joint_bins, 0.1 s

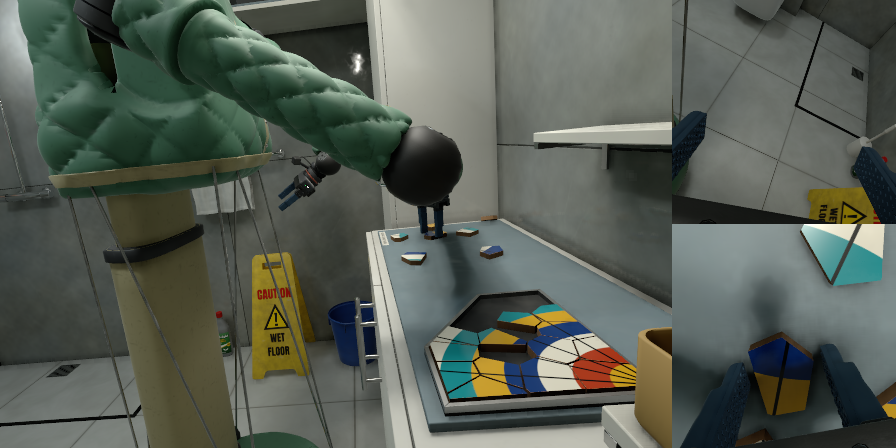R joints 56 7 -89 98 -124 91 54, 553 234 33, 0 0 -100, -59 81 0, 54. L joints 7 97 -72 141 91 -77 64, 64 433 122, -82 -14 -55, -29 94 20, 110. Torso joints 859. Camera 515 -878 305, -20 96 -20, 98 18 -11

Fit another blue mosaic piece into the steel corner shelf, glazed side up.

128 128 128 128 128 128 128 74 128 128 128 128 128 128 128 255 128
